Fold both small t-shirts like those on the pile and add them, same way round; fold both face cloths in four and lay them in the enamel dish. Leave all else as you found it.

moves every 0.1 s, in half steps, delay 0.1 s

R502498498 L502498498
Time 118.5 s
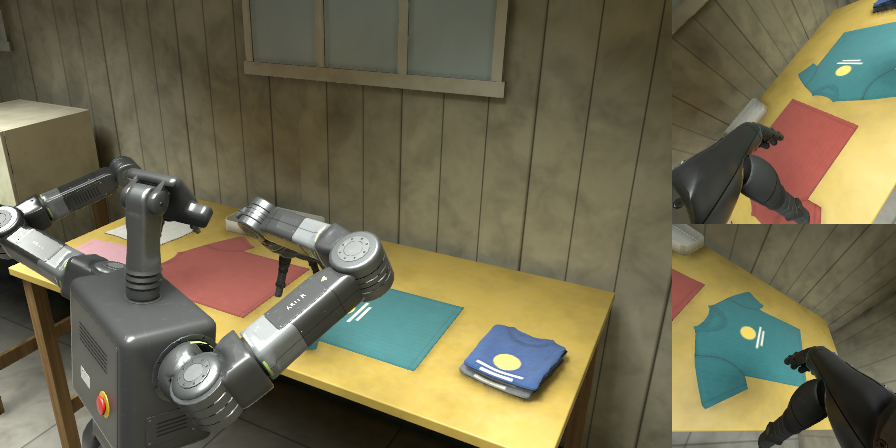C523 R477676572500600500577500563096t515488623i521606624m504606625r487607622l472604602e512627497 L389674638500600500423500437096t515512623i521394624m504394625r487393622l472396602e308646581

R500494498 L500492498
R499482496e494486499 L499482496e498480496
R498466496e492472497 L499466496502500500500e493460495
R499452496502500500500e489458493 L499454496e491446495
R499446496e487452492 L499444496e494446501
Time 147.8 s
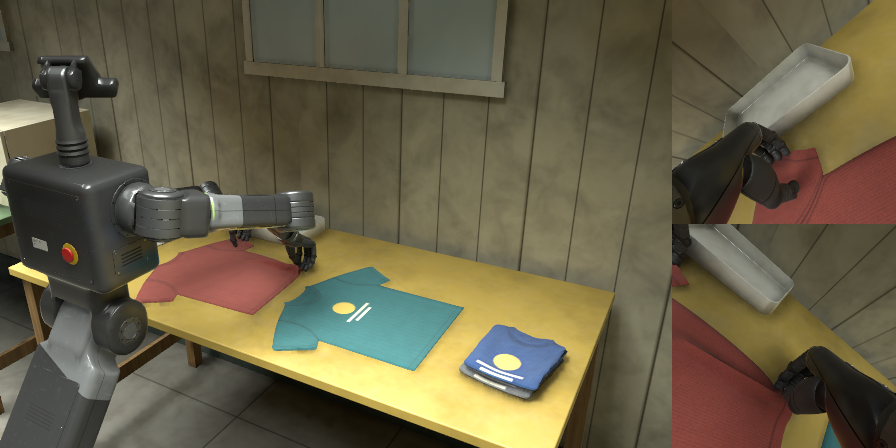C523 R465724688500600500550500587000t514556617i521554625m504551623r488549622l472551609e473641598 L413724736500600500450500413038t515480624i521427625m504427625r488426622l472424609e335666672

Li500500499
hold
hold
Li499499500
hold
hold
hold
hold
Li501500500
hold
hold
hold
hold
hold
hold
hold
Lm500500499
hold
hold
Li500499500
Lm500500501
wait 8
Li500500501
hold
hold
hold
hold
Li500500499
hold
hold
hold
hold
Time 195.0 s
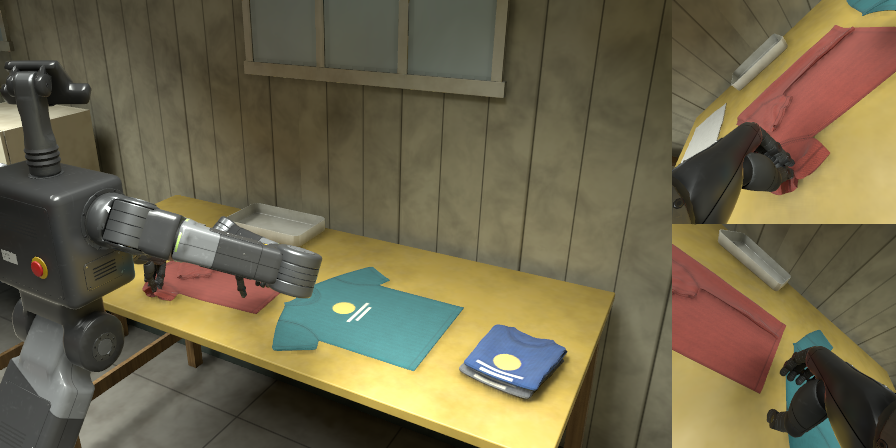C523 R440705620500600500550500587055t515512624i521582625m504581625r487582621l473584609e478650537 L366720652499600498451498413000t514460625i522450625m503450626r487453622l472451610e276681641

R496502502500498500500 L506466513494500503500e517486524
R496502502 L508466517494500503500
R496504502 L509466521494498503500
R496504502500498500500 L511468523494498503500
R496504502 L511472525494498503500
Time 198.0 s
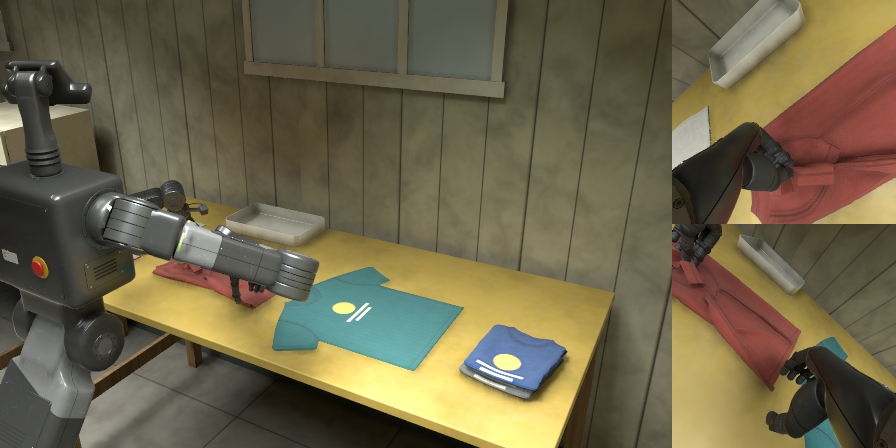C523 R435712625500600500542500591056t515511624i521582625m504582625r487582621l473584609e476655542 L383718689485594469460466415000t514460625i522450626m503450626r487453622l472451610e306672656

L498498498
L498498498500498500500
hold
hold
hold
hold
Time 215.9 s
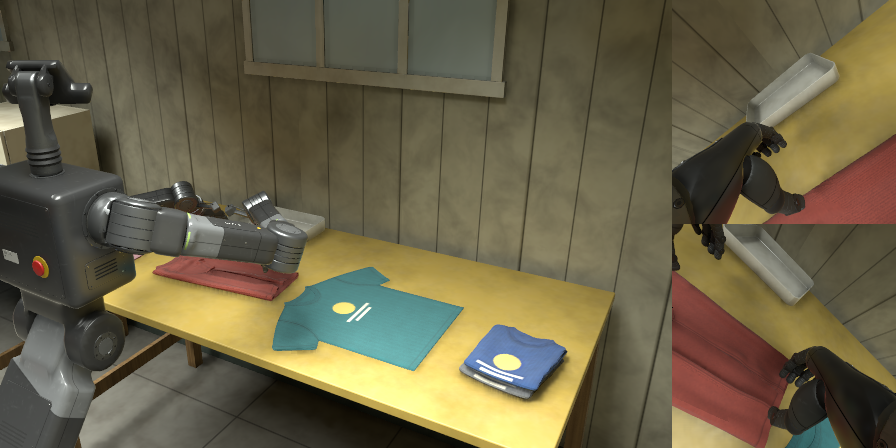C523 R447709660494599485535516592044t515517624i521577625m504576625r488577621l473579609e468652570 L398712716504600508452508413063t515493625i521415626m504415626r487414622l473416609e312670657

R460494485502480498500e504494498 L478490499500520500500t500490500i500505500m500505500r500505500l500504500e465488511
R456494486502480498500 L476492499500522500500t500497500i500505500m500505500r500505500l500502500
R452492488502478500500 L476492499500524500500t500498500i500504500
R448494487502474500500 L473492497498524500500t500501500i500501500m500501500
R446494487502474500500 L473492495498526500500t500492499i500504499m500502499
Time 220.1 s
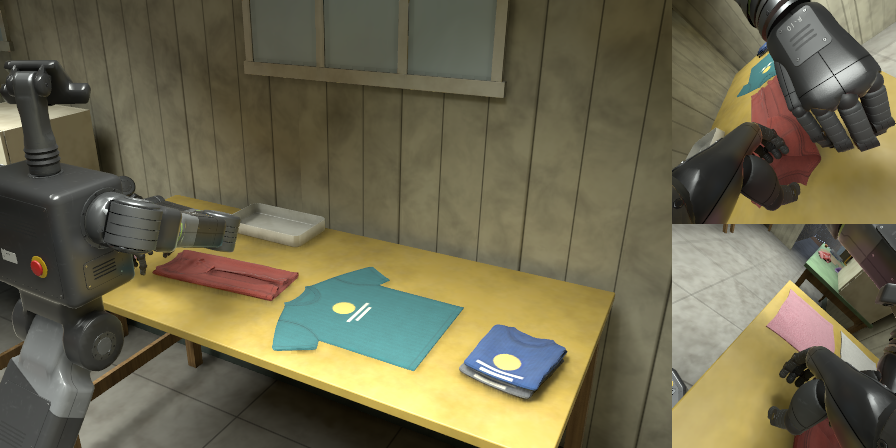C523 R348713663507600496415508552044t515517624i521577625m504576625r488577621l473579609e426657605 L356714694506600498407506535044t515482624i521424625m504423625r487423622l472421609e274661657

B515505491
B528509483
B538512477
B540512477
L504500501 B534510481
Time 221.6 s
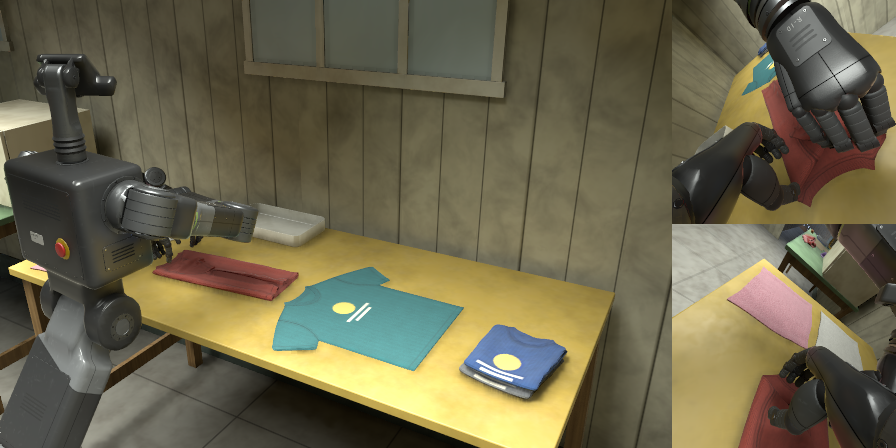C523 R362713684507600495419508559044t515517624i521577625m504576625r488577621l473579609e434657619 L373714713506600498410506543044t515482624i521424625m504423625r487423622l472421609e288661683

hold
hold
R500504500 L502504498
R498510498 L502508498
R498514498 L499514496
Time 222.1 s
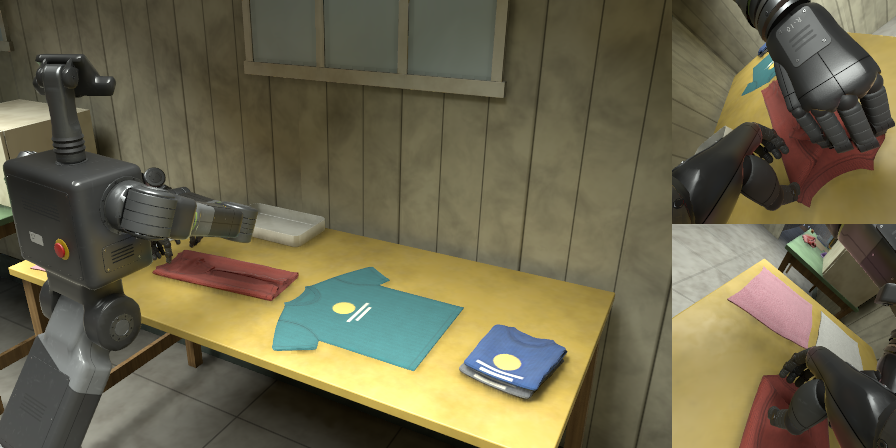C523 R362714684507600495419508559044t515517624i521577625m504576625r488577621l473579609e434658619 L373715713506600498410506543044t515482624i521424625m504423625r487423622l472421609e288661683

R498518498 L500518498
R498520500 L500522498
R498522500 L502522498
R498520500 L502520498
R498520500 L502518498
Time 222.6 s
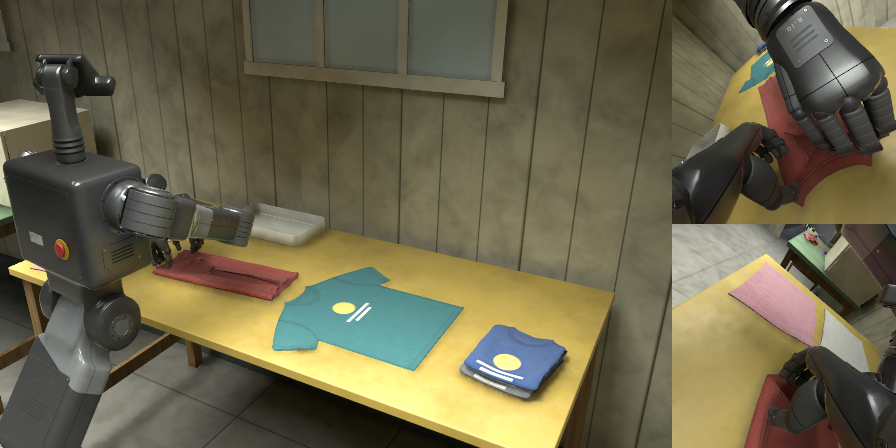C523 R361720684507600495420508559044t515517624i521577625m504576625r488577621l473579609e432660618 L373720713506600498410506543044t515482624i521424625m504423625r487423622l472421609e289664682

R498516498 L500516498
R498514498 L500514498
hold
hold
hold
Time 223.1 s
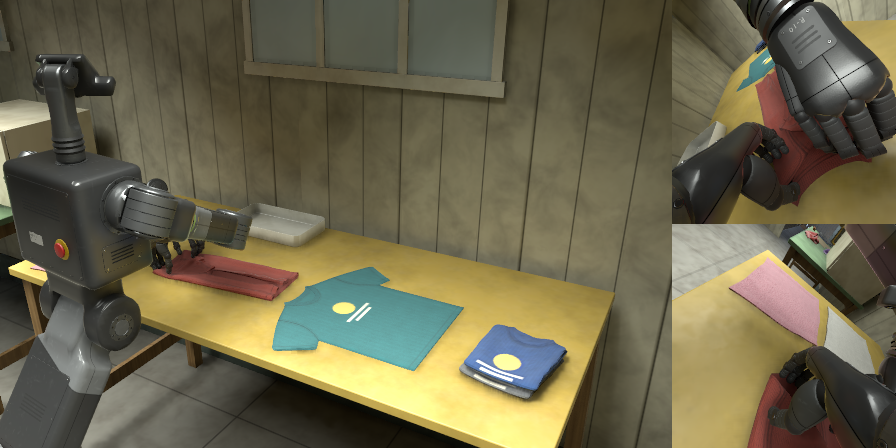C523 R360723685507600495419508559044t515517624i521577625m504576625r488577621l473579609e430662618 L373723713505600498410506543044t515482624i521424625m504423625r487423622l472421609e290665681

hold
hold
R504498498
Lt500501500
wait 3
R501498496t500505500i500496500m500495500r500495500l500496500 L503500496t500495500i500504500m500505500r500505500l500505500
R503498496
R505498495i500496500m500495500l500496500 L505500495500502500500i500504500r500505500l500505500
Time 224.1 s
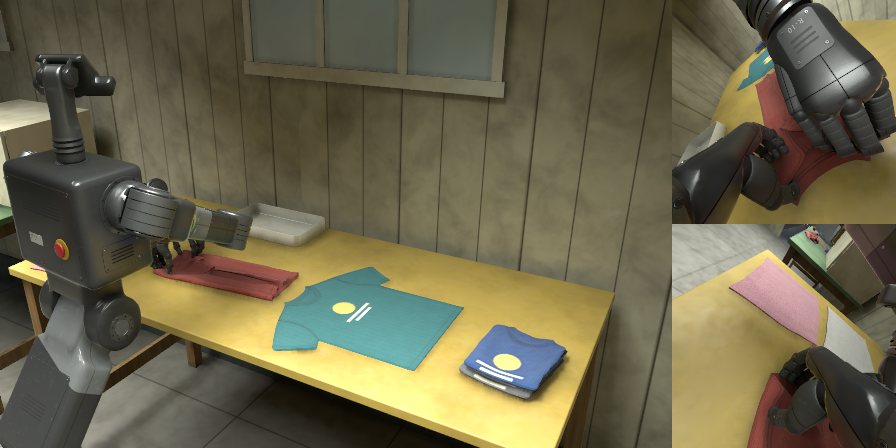C523 R361723684507600495419508559040t515520624i521575625m504574625r488574621l472577609e431662618 L373723713506600498410506543040t515481624i521426625m504426625r487426622l472424609e290665681

R505498495t500504500i500496500m500495500r500496500l500496500 L505500495t500496500i500504500m500505500r500505500l500505500
R505498493i500496500m500495500r500496500l500496500 L507500495t500496500i500504500r500505500l500505500
Rt500504500i500496500m500495500r500496500l500495500 L505500493t500496500i500504500m500505500r500506500l500505500
R505498495t500504500i500496500m500495500r500496500l500495500 L505500493t500496500i500504500m500505500r500506500l500505500
R505498495t500504500i500496500m500495500r500496500l500495500 L505500493t500495500i500504500m500505500r500506500l500505500
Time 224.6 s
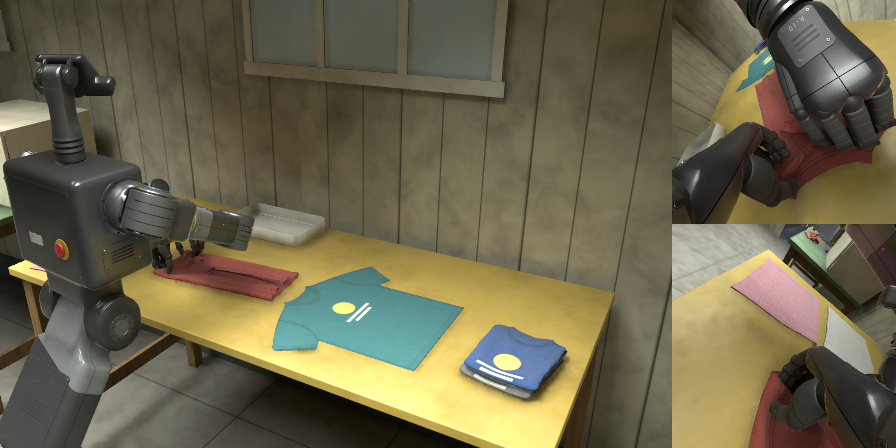C523 R362723684507600495419508559027t515525624i521569625m504566625r488568621l472570609e432662617 L374723713505600498410506544029t515476624i521432625m504432625r487434622l472432609e291665682

R505498493t500504500i500496500m500495500r500496500l500495500 L507500495t500495500i500504500m500505500r500506500l500505500
R505498493t500504500i500496500m500495500r500496500l500495500 L507500495t500495500i500504500m500505500r500506500l500505500
R505500495t500504500i500496500m500495500r500496500l500494500 L505500495t500495500i500504500m500505500r500506500l500505500
R505498495t500504500i500496500m500495500r500496500l500494500 L505500495t500495500i500504500m500505500r500506500l500506500
R503498496t500504500i500496500m500495500r500496500l500494500 L505500495t500494500i500505500m500506500r500506500l500506500
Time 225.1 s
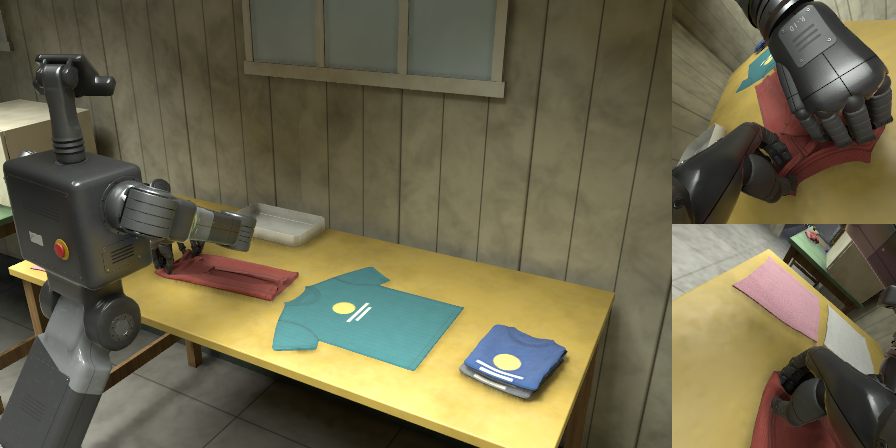C523 R363723683507600495419508559015t515531624i521562625m504558625r488562621l472562609e434662616 L375723712506600498410506544018t515471625i521437625m504439626r487443622l472440609e292666682

R503498496t500505500i500496500m500495500r500496500l500494500 L505500493t500493500i500505500m500506500r500506500l501506500
R505498495t500505500i500496500m500495500r500496500l501494500 L505500493t500493499i500505500m500506499r500506500l501506500
R505498493t500505500i500495500m500494500r500496500l501494500 L505502495t500492499i500505500m500507499r500505499l500506500
R505498493t500505500i500495500m500494500r500496500l500494500 L505502495t500492499i500506500m500506499l500505500
Rt500505500i500495500r500496500 Lt500497499i500506499m500506499
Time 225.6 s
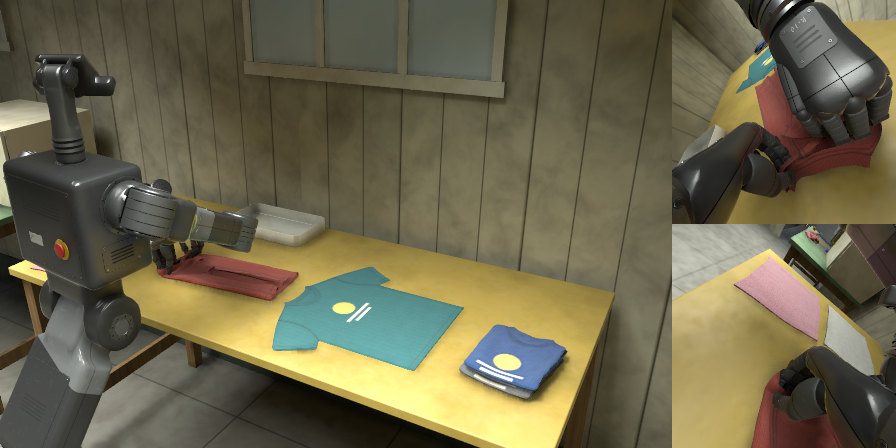C523 R364723682507600495419508559002t515537625i521556625m504551626r488555621l472552610e435662616 L377723711506600498410506544006t515465625i521444626m504446626r487452622l472449610e293666682

R503500496t500507500i500495500m500496499r500496500 L503502496i500507499m500506499
Rt500509499i500494499r500495500 Li500507498m500506499
Rt500504498i500493498r500495500 Li500507498
Rt501513496i500493498m501494497 Lt500486496i499506498m500503498
Rt503529487i499485493m501490494 Lt502469488i498513494m501506495
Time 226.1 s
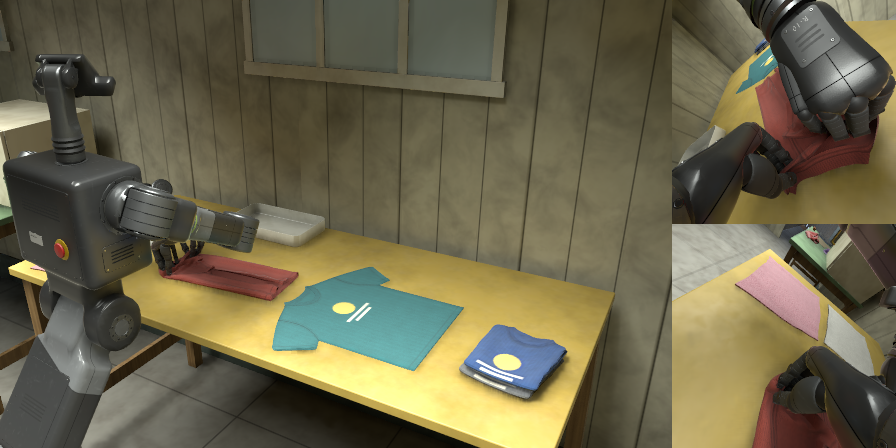C523 R365723682507600495419508559000t515537626i521553626m503550627r488548622l472549610e435662615 L377723711506600498410506544004t516468626i522449626m504450626r487453621l472451609e293666682

Rt505544477i498478489m502486492 Lt505456478i497520490m501510494
Rt506546472i497476487m502485491 Lt506455475i497523488m501511494
Rt506545473m503487492
Rt506544473
Lt506457475i497525487
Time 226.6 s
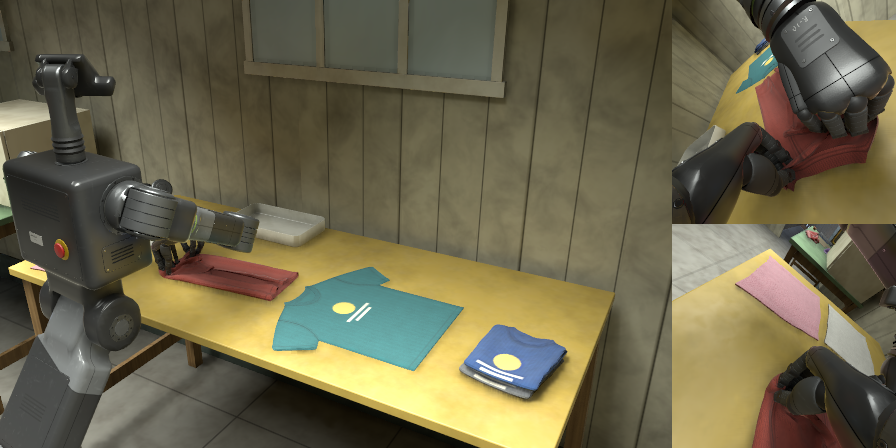C523 R365723682507600495419508559000t515540625i521553626m503548626r488547621l472549610e435662615 L377723711506600498410506544000t516463625i522448626m503452624r487453621l472451609e293666682

hold
R502490498 L500494498
R502476498502500502500 L501480496500498502500
R504464498502500504500 L505466495
R507460495 L507460495502498502500
R511460493502500502500 L509458495502498504500
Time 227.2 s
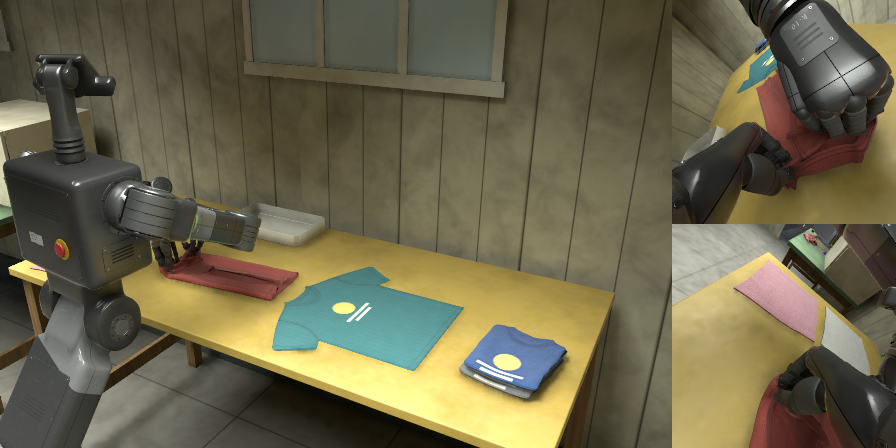C523 R365719682505600496419506559000t515541625i521553626m503548626r488547621l472549610e438661615 L378719711505600498410505543000t515462624i521447626m503452625r487453621l472451609e292664683

R513462490502500504500 L513460492
R513460490e524480497 L515460490501498504500
R517462492 L519462490
R519462490500498502500 L521462489502498502500
R523464487502500504500 L523464487502498502500
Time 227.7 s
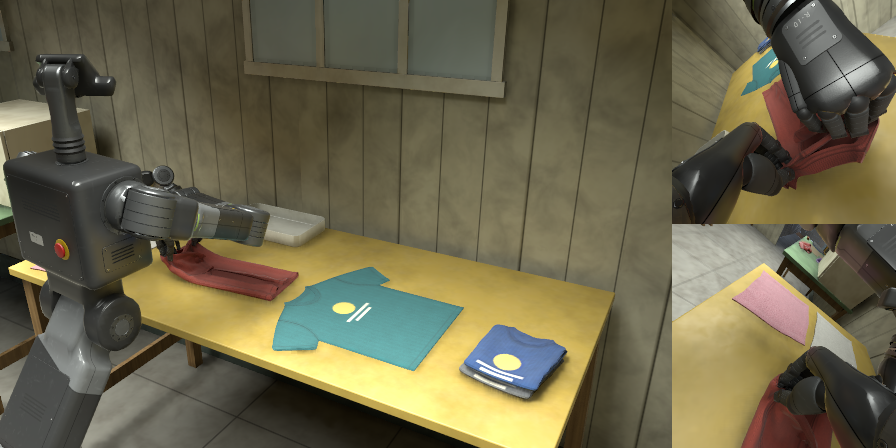C523 R369709680503600498419504559000t515541625i521554626m503548626r488547621l472549610e444656614 L381710709502600499409502541000t515462624i521447626m503452625r487453621l472451609e293661685

R524466485 L524464485502498504500
R526466487500500502500 L526464485
R528466486500498502500 L530466486500498502500e520484512
R532468484502500504500 L530468486500498502500
R534470482 L534468484502498504500
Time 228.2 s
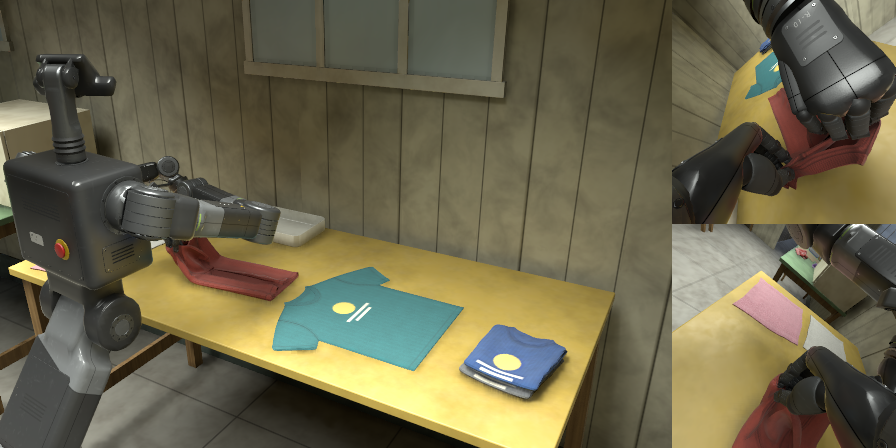C523 R375701677501600499419501558000t515541625i521554626m503548626r488547621l472549610e452653610 L388702707500600500408500540000t515462624i521447626m503452625r487453621l472451609e298658687

R536472481502500502500 L536470479
R536472481502500502500 L538472479502498502500
R538474481 L538474481500498502500
R530480484500500502500 L530480486
L515488492
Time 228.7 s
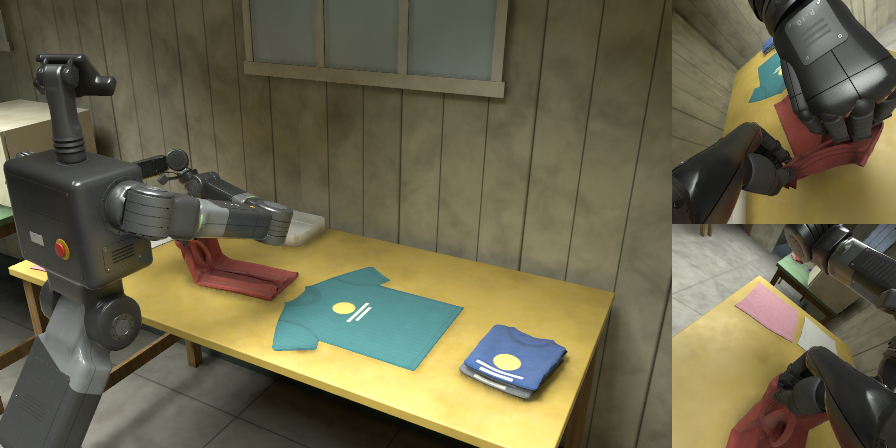C523 R385694673499600501419499559000t515541625i521554626m503548626r488547621l472549610e460651603 L397695702497600501408497538000t515462624i521447626m503452625r487453621l472451609e306656689

L503496496
hold
R500498498
hold
hold
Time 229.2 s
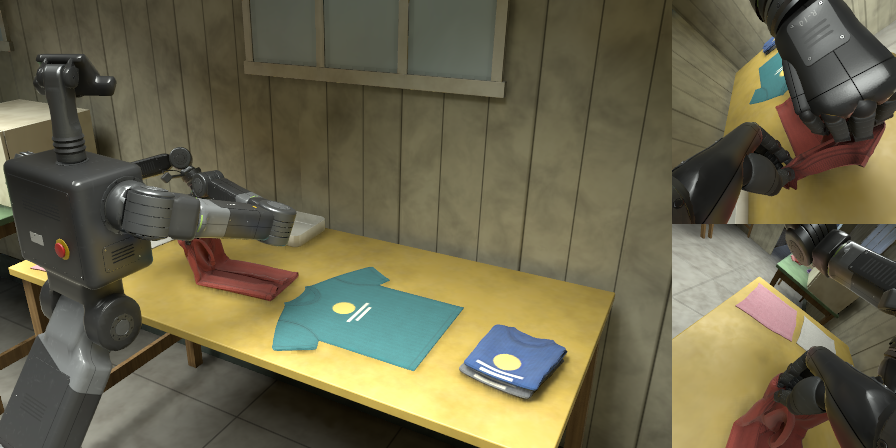C523 R385694673499600501419498559000t515541625i521554626m503548626r488547621l472549610e460651603 L398694702497600501408497538000t515462624i521447626m503452625r487453621l472451609e306656689

hold
hold
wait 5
R517490490502500502500 L517490490502498502500
R534482482 L534482484502498504500
R544480478502500504500 L546478478
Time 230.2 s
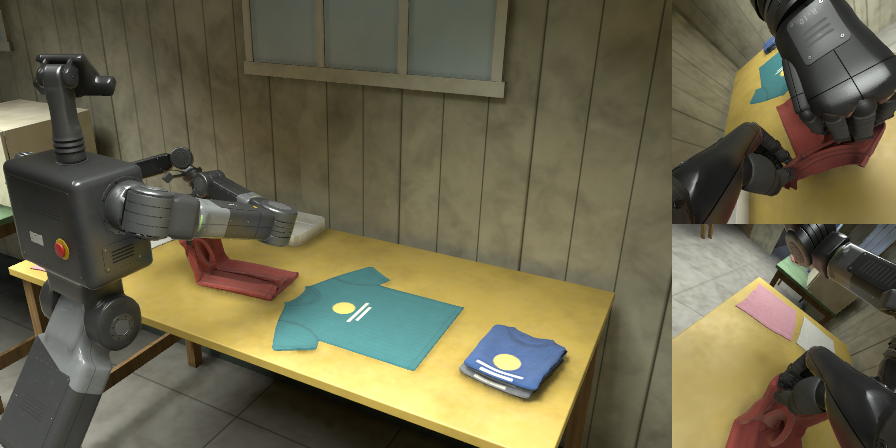C523 R389693671498600502419497559000t515541625i521554626m503548626r488547621l472549610e462651600 L401693701496600502407496538000t515462624i521447626m503452625r487453621l472451609e309656690

R544482478 L546482478502498504500
R544486478502500502500e530490466 L544484478
R544486478502500502500e530488464 L544486478500498502500
R546488478 L544488478500498502500
R544490478501500504500 L546490478502498502500
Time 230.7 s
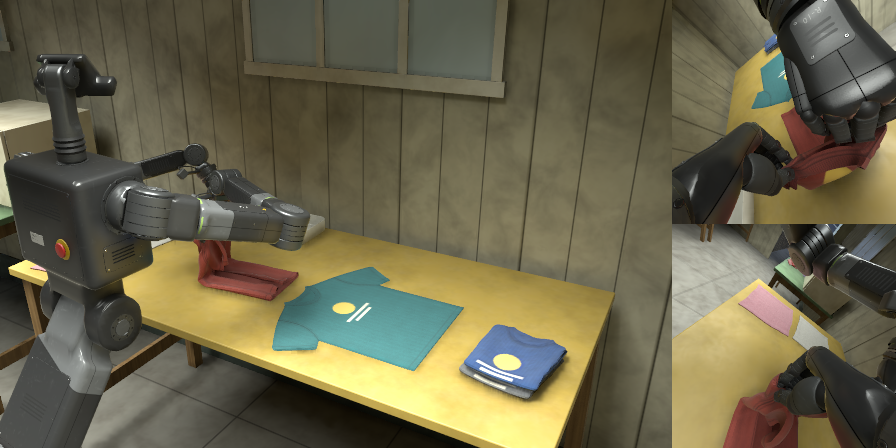C523 R400689666496600504419495559000t515541625i521554626m503548626r488547621l472549610e470649591 L412689696494600502407493536000t515462624i521447626m503452625r487453621l472451609e320654690

R545494476 L545494476502498502500
R545496476502500504500 L545494476502498502500
R544498478 L544496478502498504500
R542500479 L544500478
R542502481500498502500 L544502480500498502500
